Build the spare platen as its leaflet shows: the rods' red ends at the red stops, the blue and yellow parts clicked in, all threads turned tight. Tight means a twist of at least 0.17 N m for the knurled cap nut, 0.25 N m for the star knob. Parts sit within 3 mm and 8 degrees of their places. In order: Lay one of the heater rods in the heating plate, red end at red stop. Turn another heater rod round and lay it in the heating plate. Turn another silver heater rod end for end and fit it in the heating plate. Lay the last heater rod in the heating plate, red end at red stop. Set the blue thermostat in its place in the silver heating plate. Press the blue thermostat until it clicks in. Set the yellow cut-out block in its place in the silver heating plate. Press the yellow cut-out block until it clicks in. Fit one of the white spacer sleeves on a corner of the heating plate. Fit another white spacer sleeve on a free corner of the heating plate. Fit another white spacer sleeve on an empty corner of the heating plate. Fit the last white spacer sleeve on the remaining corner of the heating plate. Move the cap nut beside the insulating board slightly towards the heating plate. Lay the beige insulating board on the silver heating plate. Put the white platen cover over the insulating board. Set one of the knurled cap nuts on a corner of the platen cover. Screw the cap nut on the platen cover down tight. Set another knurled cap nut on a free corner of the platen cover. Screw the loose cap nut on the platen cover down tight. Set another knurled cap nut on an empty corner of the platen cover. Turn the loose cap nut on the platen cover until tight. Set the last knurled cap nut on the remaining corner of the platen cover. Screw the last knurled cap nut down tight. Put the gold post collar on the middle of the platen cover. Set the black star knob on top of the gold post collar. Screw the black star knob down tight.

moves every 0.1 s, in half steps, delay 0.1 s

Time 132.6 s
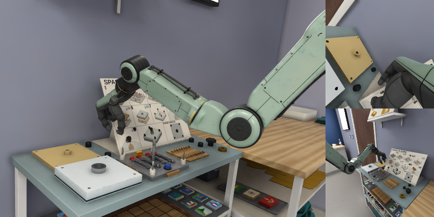C512 R460572485519592535413500548021t519528649i520584650m508552589r487548579e551538420

R433536545508476499500
R441536548506482499500
R451532548502488504500
R458530548499492509500
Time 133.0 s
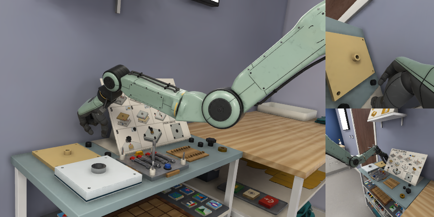C512 R444579495517589543406501534021t519528649i520584650m508552589r487548579e540528427

R466530544499494509500
R477524535499496509500
R489518522
R497510510499500504500
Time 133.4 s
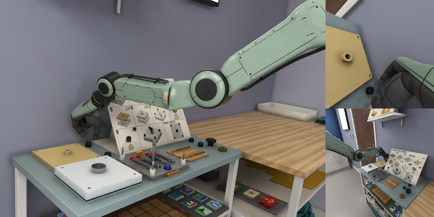C512 R437584503511590542405498531021t519528649i520584650m508552589r487548579e535520433

hold
hold
hold
R502514501499498502500
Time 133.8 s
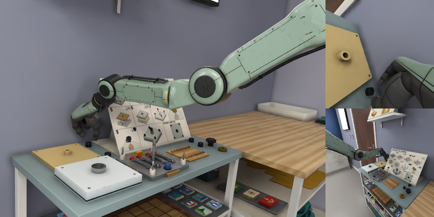C512 R437585504510590542405496531021t519528649i520584650m508552589r487548579e536520433

R503528502t500502500i500497500
R503534502t500505500i500494500
R500528500t500505500
R500516500t500505500i500494500
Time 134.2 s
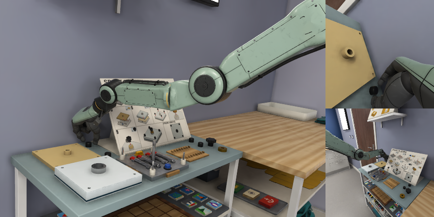C512 R437591504509591541405496530016t519531649i520580650m508552589r487548579e535518434

Rt501504500i501494500
Rt501505500i501494500
Rt501505500i501494500
Rt501502499i500498499
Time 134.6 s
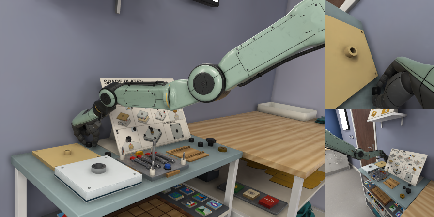C512 R437592504509591541405496530010t518534649i521574651m508552589r487548579e535518435

Rt502507498i501493498m500500499r500500499
Rt503513497i502488496m500500496r500500496
Rt503517496i502485495
R500500500m500500496r500500496
